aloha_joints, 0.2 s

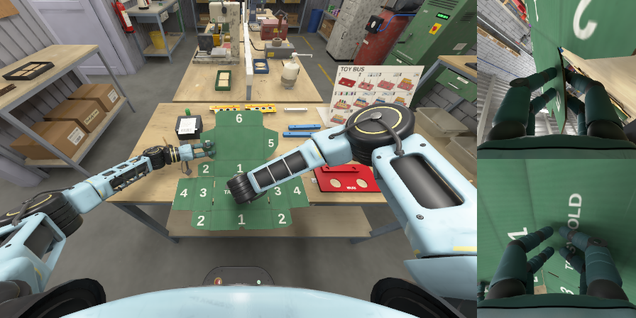R joints 93 10 -125 108 -132 66 116, 441 -9 872, 50 0 -87, -87 -1 -50, 7, tips 19 -12 131, 19 11 131, -19 12 131, -19 -12 131. L joints 47 44 -70 70 -16 41 25, 584 114 940, 39 -91 -17, 60 39 -70, 0, tips 19 8 130, 19 -6 130, -19 -7 130, -19 7 131. Torso joints 751. Base. Head 0 52. Camera 129 1 1444, 62 0 -79, 0 -100 0
[0.817, 0.775, -1.229, 1.228, -0.277, 0.722, 0.430, 0.00, 0.019, 0.008, 0.130, 0.019, -0.006, 0.130, -0.019, -0.007, 0.130, -0.019, 0.007, 0.131, 1.623, 0.177, -2.187, 1.891, -2.303, 1.147, 2.022, 0.06, 0.019, -0.012, 0.131, 0.019, 0.011, 0.131, -0.019, 0.012, 0.131, -0.019, -0.012, 0.131, 0.751, 0.000, 0.000, 0.000, -0.002, 0.902]

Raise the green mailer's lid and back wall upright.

[0.651, 0.796, -1.048, 1.300, -0.229, 0.838, 0.047, 0.00, 0.019, -0.006, 0.123, 0.019, 0.016, 0.117, -0.019, 0.016, 0.116, -0.019, -0.017, 0.117, 1.613, 0.174, -2.194, 1.883, -2.310, 1.139, 2.024, 0.18, 0.019, -0.012, 0.131, 0.019, 0.024, 0.135, -0.019, 0.025, 0.134, -0.019, -0.012, 0.131, 0.751, 0.000, 0.000, 0.000, -0.003, 0.902]
